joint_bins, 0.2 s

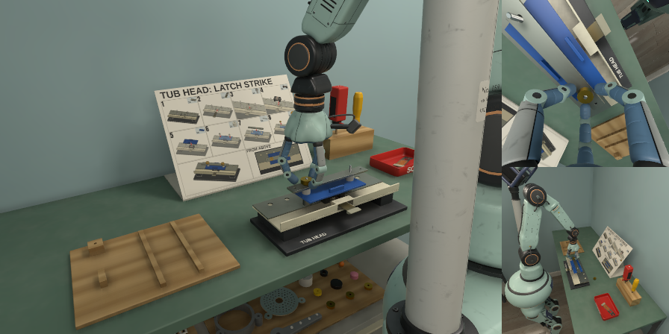R joints -15 6 137 -2 32 -96, 302 85 110, 0 1 -100, -39 92 0, 33, tips 0 -25 147, 21 12 146, -22 12 147. Torso joints 305. Base. Camera -234 500 422, 82 -43 -39, -48 -88 -4

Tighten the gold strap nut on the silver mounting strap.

129 129 127 130 130 34 61 128 128 128 128 128 128 128 128 128 128 128 128 128
